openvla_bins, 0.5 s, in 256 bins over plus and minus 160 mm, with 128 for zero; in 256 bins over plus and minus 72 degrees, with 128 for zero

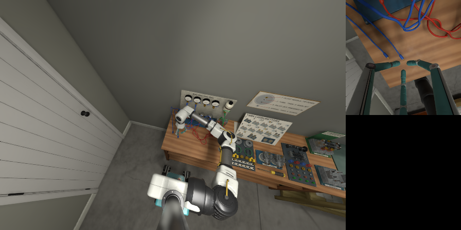R 65 172 1131, -1 57 82, 41 75 -52, 23, tips 0 -18 200, 16 9 200, -15 9 200. Base. Camera 1183, 0 -51 -86

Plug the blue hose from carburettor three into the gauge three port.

126 137 141 128 126 125 33 128 128 128 128 128 128 128 128 128 128 128 128
